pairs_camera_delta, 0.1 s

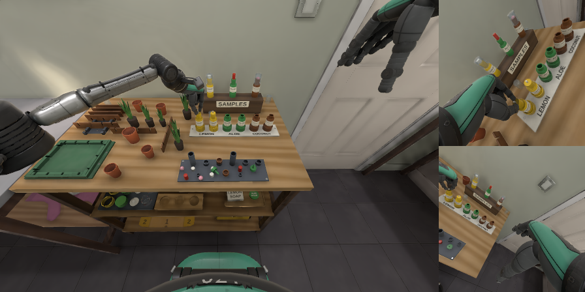R 275 -144 279, 1 66 75, 0 -75 66, 96, tips 15 -12 123, 21 106 124, 4 106 125, -13 107 122, -28 104 102. L -89 -147 602, 0 66 75, -49 65 -57, 1, tips 15 -35 124, 16 -59 126, 7 -44 75, -10 -40 66, -21 -39 60. Base. Head 0 42. Camera 463, 0 -66 -75

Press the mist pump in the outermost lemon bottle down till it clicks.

R: position x=+0 y=+0 z=+0 | L: position x=+0 y=+0 z=+0 rotation rx=-0.1 ry=+0.0 rz=+0.0 grip=+18 thumb thumb_x=+0 thumb_y=+12 thumb_z=+0 index index_x=-1 index_y=-17 index_z=-1 middle middle_x=+0 middle_y=+0 middle_z=+0 ring ring_x=+0 ring_y=+0 ring_z=+0 little little_x=+0 little_y=+0 little_z=+0 | base forward=+0 left=+0 turn_left=+0.0
